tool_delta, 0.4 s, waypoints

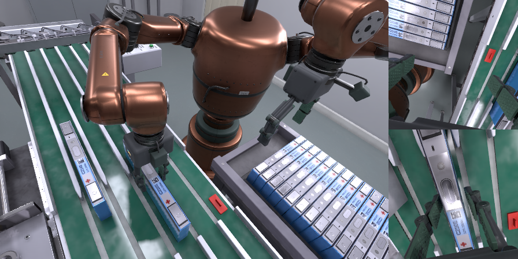R -60 502 290, 0 100 0, 80 0 60, 48. L 262 344 358, 0 100 0, -80 0 -60, 138. Camera 577, 8 71 70, 99 -11 0

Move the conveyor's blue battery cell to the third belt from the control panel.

R501501454500500500539 L500500500500500500500
